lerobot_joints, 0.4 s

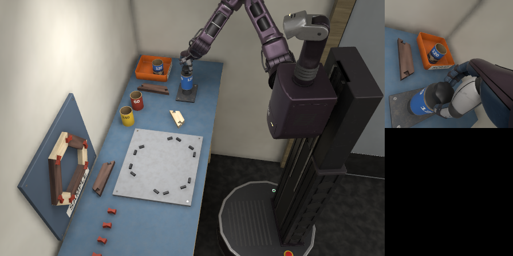R joints -26 127 -4 124 61 -59 125, 404 -404 158, -1 0 -100, 48 -88 0, 43, tips 13 11 105, 20 67 105, 5 67 106, -8 34 52, -18 34 48. Torso joints 691. Base. Camera 434 793 1165, -3 -64 -77, -100 5 0
{"j1.pos": -25.7, "j2.pos": 127.4, "j3.pos": -4.3, "j4.pos": 123.7, "j5.pos": 61.1, "j6.pos": -58.9, "j7.pos": 124.6, "grip.pos": 54, "thumb_x.pos": 13.0, "thumb_y.pos": 11.2, "thumb_z.pos": 104.6, "index_x.pos": 20.2, "index_y.pos": 66.7, "index_z.pos": 105.4, "middle_x.pos": 5.3, "middle_y.pos": 67.4, "middle_z.pos": 105.6, "ring_x.pos": -7.9, "ring_y.pos": 33.8, "ring_z.pos": 52.2, "little_x.pos": -18.5, "little_y.pos": 33.9, "little_z.pos": 47.7, "t1.pos": 690.8, "forward.pos": 0.0, "left.pos": 0.0, "turn_left.pos": 0.0}

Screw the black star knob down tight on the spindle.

{"j1.pos": -11.5, "j2.pos": 127.0, "j3.pos": -27.3, "j4.pos": 120.4, "j5.pos": 44.4, "j6.pos": -16.1, "j7.pos": 86.8, "grip.pos": 53, "thumb_x.pos": 13.0, "thumb_y.pos": 11.5, "thumb_z.pos": 104.6, "index_x.pos": 20.2, "index_y.pos": 66.5, "index_z.pos": 105.4, "middle_x.pos": 5.3, "middle_y.pos": 67.2, "middle_z.pos": 105.5, "ring_x.pos": -8.8, "ring_y.pos": 33.8, "ring_z.pos": 55.2, "little_x.pos": -17.5, "little_y.pos": 32.9, "little_z.pos": 49.7, "t1.pos": 690.7, "forward.pos": -0.1, "left.pos": 0.0, "turn_left.pos": 0.0}
